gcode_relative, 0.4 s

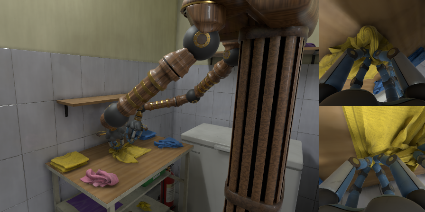R 802 -146 49, 16 24 -96, 69 67 29, 3, tips 0 -9 179, 16 1 180, 0 13 179, -16 1 179. L 782 2 58, 17 -41 -90, 99 4 17, 4, tips 0 13 177, 15 1 179, -1 -10 179, -16 1 179. Base. Camera -196 890 592, 57 -81 -17, -82 -58 3

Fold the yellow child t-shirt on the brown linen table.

T1 G91 G1 X-1.6 Y0.1 Z-0.8 A-0.2 B1.3 C0.1 S0.0
T1 M100 (thumb) 0.0 -2.8 0.6
T1 M100 (index) 2.6 0.2 0.6
T1 M100 (middle) 0.2 2.6 1.5
T1 M100 (ring) -3.1 0.3 1.0
T2 G91 G1 X-3.4 Y-0.2 Z-2.8 A-0.1 B1.4 C-0.3 S0.0
T2 M100 (thumb) 0.0 2.0 0.6
T2 M100 (index) 2.6 -0.4 0.6
T2 M100 (middle) 0.0 -3.2 1.6
T2 M100 (ring) -3.3 0.0 1.3
